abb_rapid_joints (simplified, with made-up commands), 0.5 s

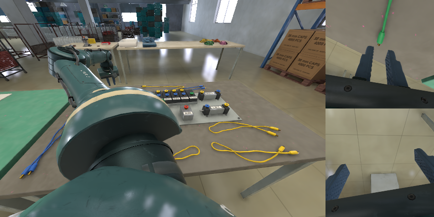R joints 120 93 -76 110 -82 112 -162, 335 -471 267, 34 0 -94, -1 100 0, 110. L joints 66 120 -91 52 102 -62 32, -3 866 76, -6 35 -93, -99 -14 1, 22. Torso joints 261. Base. Head 68 39. Camera 62 79 420, 29 72 -63, 93 -38 0
T_ROB_R: MoveAbsJ [119.7,93.0,-76.3,109.7,-81.9,112.2,-161.9], v10, fine, tool0;
T_ROB_R: g_MoveTo 110.0;
T_ROB_L: MoveAbsJ [65.6,120.2,-90.9,52.3,102.1,-62.4,31.8], v10, fine, tool0;
T_ROB_L: g_MoveTo 21.7;
Set_torso [260.7];
Set_base [0.0,0.0,0.0];
Set_head [67.8,39.1];

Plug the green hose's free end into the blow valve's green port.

T_ROB_L: MoveAbsJ [65.6,120.8,-93.6,55.8,100.0,-58.1,36.4], v30, fine, tool0;
T_ROB_L: g_MoveTo 25.7;
Set_base [0.1,-0.1,0.0];
Set_head [67.6,39.1];
